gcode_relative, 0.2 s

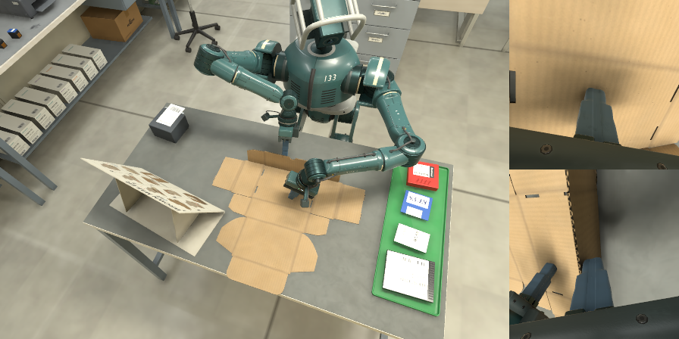R 361 -31 77, 42 6 -91, -89 -18 -42, 0. L 493 40 15, 3 -35 -93, 3 -93 35, 0. Base. Camera 1046 216 1059, -49 -28 -83, -37 93 -9

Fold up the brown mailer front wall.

T1 G91 G1 X20.1 Y-13.1 Z-7.2 A-1.9 B0.2 C11.9 S0.5
